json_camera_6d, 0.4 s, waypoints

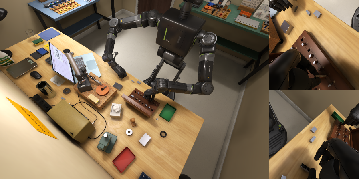R -119 -125 1163, 1 56 83, 88 39 -27, 10, tips 18 29 107, 17 65 108, 7 43 74, -10 41 66, -21 40 59. L 126 83 1006, 8 79 61, 76 35 -55, 0, tips 15 -38 125, 16 -53 126, 7 -44 66, -10 -41 59, -21 -41 54. Base. Camera 1712, 4 -54 -84
{"right": {"position": [-0.119, -0.125, 1.163], "rotation": [0.474, -0.732, 0.489, 0.881, 0.387, -0.274], "gripper": 0.010, "thumb": [0.018, 0.029, 0.107], "index": [0.017, 0.065, 0.108], "middle": [0.007, 0.043, 0.074], "ring": [-0.010, 0.041, 0.066], "little": [-0.021, 0.040, 0.059]}, "left": {"position": [0.126, 0.083, 1.006], "rotation": [0.646, -0.503, 0.574, 0.760, 0.348, -0.549], "gripper": 0.000, "thumb": [0.015, -0.038, 0.125], "index": [0.016, -0.053, 0.126], "middle": [0.007, -0.044, 0.066], "ring": [-0.010, -0.041, 0.059], "little": [-0.021, -0.041, 0.054]}, "base": [0.000, 0.000, 0.000]}

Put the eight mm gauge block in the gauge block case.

{"right": {"position": [-0.122, -0.105, 1.192], "rotation": [0.481, -0.729, 0.487, 0.876, 0.394, -0.277], "gripper": 0.011, "thumb": [0.018, 0.029, 0.107], "index": [0.018, 0.064, 0.108], "middle": [0.007, 0.044, 0.073], "ring": [-0.010, 0.041, 0.066], "little": [-0.022, 0.039, 0.059]}, "left": {"position": [0.125, 0.085, 1.009], "rotation": [0.661, -0.501, 0.559, 0.743, 0.334, -0.579], "gripper": 0.000, "thumb": [0.016, -0.045, 0.123], "index": [0.017, -0.047, 0.124], "middle": [0.007, -0.044, 0.066], "ring": [-0.010, -0.041, 0.059], "little": [-0.021, -0.041, 0.054]}, "base": [0.000, 0.000, 0.000]}
